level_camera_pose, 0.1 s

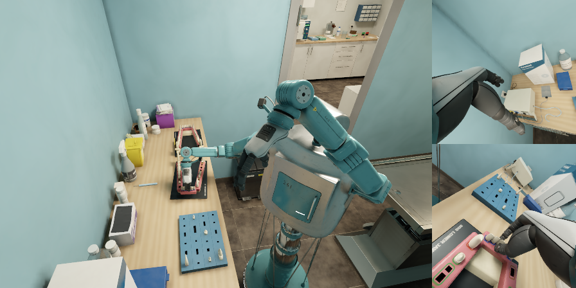R -169 1034 977, -1 100 1, 1 1 -100, 2, tips 15 34 125, 16 58 126, 7 44 68. L 94 415 446, -5 100 -5, 68 8 73, 96, tips 15 12 123, 21 -106 124, 4 -106 125. Base. Camera 1108, 0 58 81, 100 1 0
R458758494499600501501501400002t500500500i500500500m500500500 L523604362495600495568508573096t500500500i500500500m500500500 B500500500

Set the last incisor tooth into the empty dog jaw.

R458757494499600501501501400005t501498500i500502500
